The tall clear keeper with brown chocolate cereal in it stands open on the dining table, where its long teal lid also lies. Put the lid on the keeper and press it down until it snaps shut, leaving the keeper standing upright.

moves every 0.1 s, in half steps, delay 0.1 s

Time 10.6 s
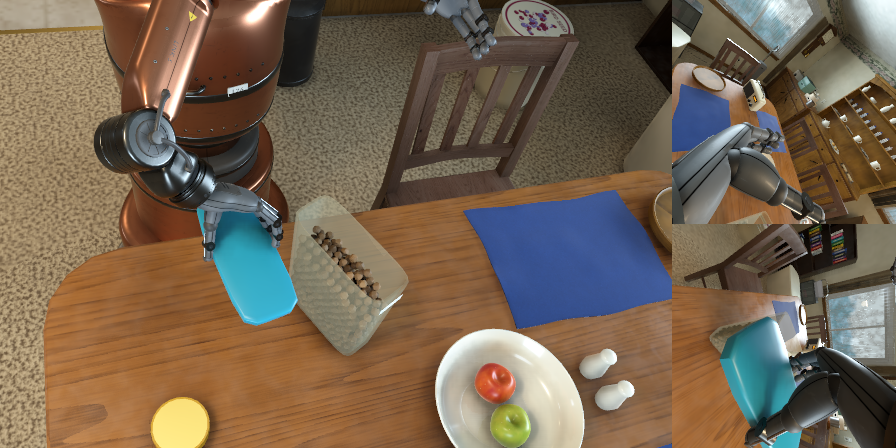C555 R499672361520590461589500546081t512491604i517589604m504586605r489581602e472612439 L560611410499497400408462502081t513510603i518411604m503411605r489410602e531559515

R588476547499482498500e531498531
R586484548500482500500
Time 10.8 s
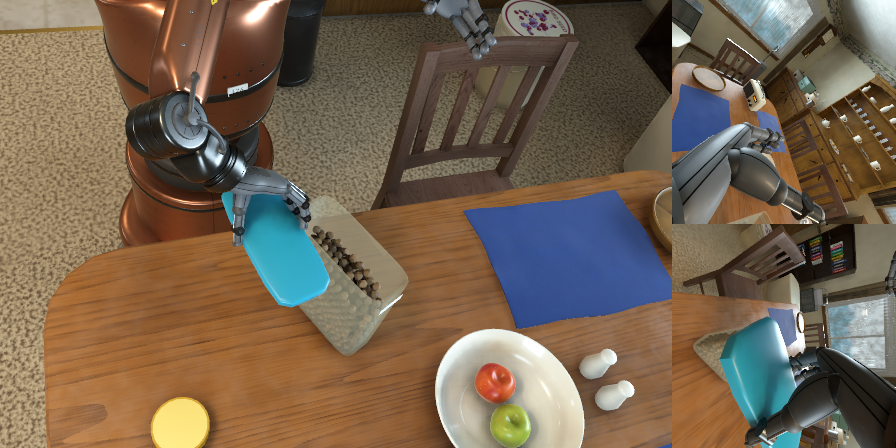C555 R509668366523590462585500552081t512492604i517589604m504586605r489581602e475612442 L560611410499497400408462502081t513510603i518411604m503411605r489410602e531559515

R580490543500482500500
R572498537500484500500
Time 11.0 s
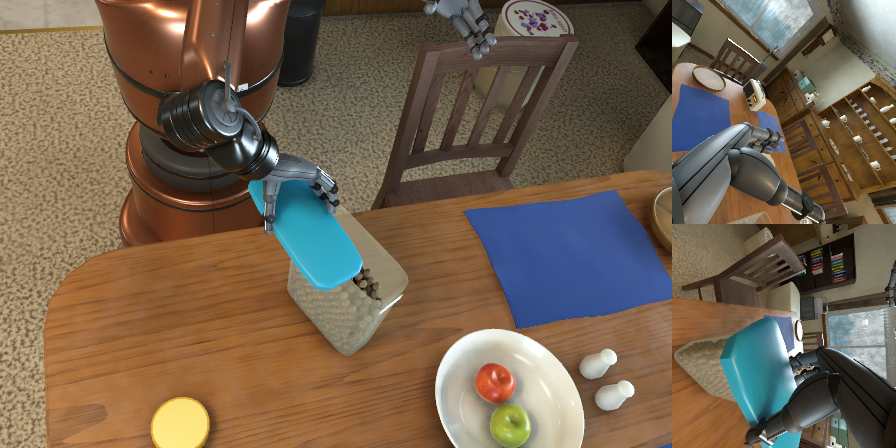C555 R518667371525590464582500558081t512492604i517589604m504587605r489581602e477612444 L560611410499497400408462502081t513510603i518411604m503411605r489410602e531559515

R558504527500486500500
R544506519502490499500
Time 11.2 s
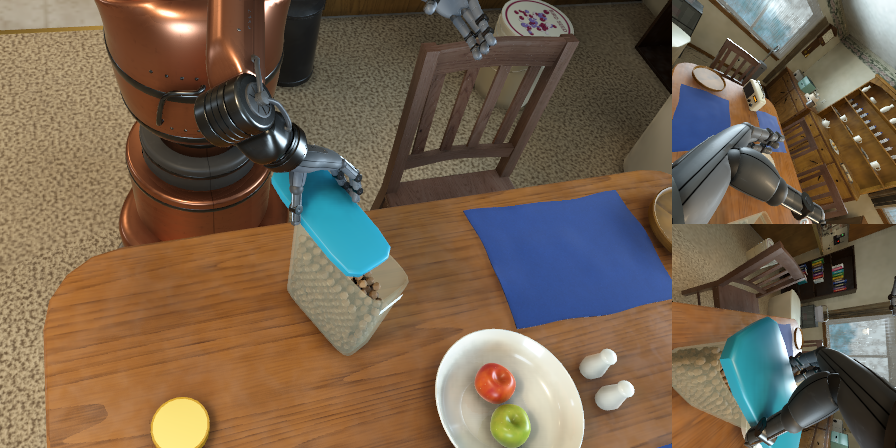C555 R526667375527590466578501562081t512492604i517589604m504587605r489581602e478614445 L560611410499497400408462502081t513510603i518411604m503411605r489410602e531559515

R522506511502494499500
hold
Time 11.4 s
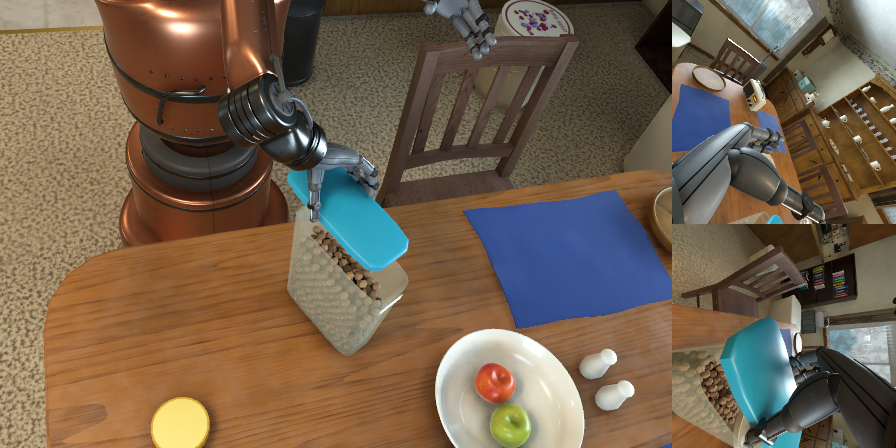C555 R530667376528590467576500565081t512492604i517589604m504587605r489581602e478615444 L560611410499497400408462502081t513510603i518411604m503411605r489410602e531559515

hold
R500500500499500498500
